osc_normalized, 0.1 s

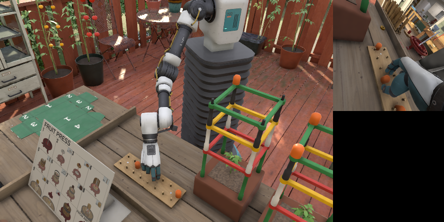R 499 -538 37, 0 0 -100, 97 -23 0, 38, tips 15 21 124, 24 73 126, 6 74 125, -10 40 66, -21 39 60. Base. Camera 1168 -711 869, -76 25 -59, 31 95 0

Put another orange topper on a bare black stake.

[0.000, 0.000, 0.000, 0.000, 0.000, 0.000, 0.21, 0.000, 0.000, 0.000, 0.000, 0.000, 0.000, 0.000, 0.000, 0.000, 0.000, 0.000, 0.000, 0.000, 0.000, 0.000, 0.000, 0.000, 0.000]
